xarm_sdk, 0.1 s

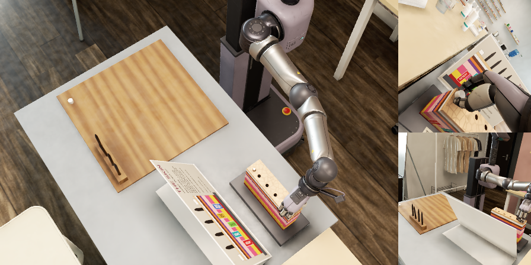R 608 -429 183, 0 0 -100, 2 -100 0, 14, tips 13 26 105, 17 52 106, 3 53 105, -11 52 102. Base. Camera 801 -876 1576, -38 24 -90, 58 82 -2
arm.set_servo_cartesian([607.7, -429.0, 183.4, 180.0, -0.1, 1.2])
arm.set_gripper_position(150)
arm.move_thumb(12.5, 25.9, 104.7)
arm.move_index(17.3, 52.3, 105.7)
arm.move_middle(3.3, 53.0, 105.2)
arm.move_ring(-10.8, 52.2, 102.2)
base.move(0.0, 0.0, 0.0)

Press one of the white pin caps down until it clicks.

arm.set_servo_cartesian([607.6, -429.2, 184.3, 180.0, -0.1, 1.3])
arm.set_gripper_position(0)
arm.move_thumb(13.3, 30.1, 103.3)
arm.move_index(17.2, 48.8, 104.4)
arm.move_middle(3.3, 53.7, 105.1)
arm.move_ring(-10.8, 48.1, 102.2)
base.move(-0.2, 0.0, 0.0)
